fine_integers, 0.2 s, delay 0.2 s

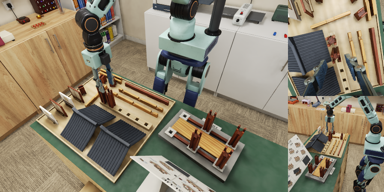R 520 -116 173, 0 0 -100, -100 -1 0, 50. Base. Camera 877 382 691, -54 -43 -72, -58 81 -6
52044,-11582,17339,-22271,22151,16,5018,0,0,0

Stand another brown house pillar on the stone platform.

52076,-11541,16644,-22272,22157,-82,5017,-18,-1,0
